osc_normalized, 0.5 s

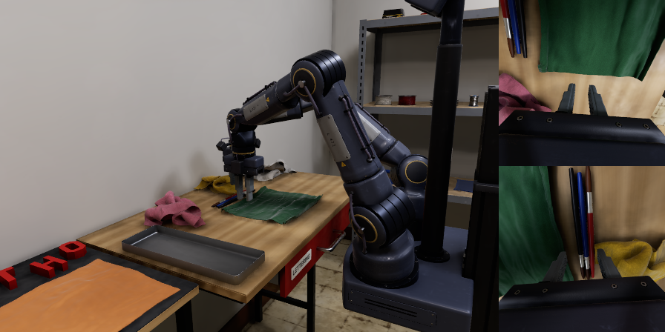R 590 -27 857, 0 0 -100, 100 -4 0, 52. L 466 137 875, 1 0 -100, -100 -2 -1, 22. Base. Camera -106 1013 1219, 52 -82 -24, -85 -53 -3

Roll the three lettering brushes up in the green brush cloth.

[0.042, 0.134, -0.054, -0.004, 0.005, -0.010, 0.06, -0.400, 0.026, 0.007, 0.000, 0.000, 0.000, 0.60, 0.000, 0.000, 0.000]
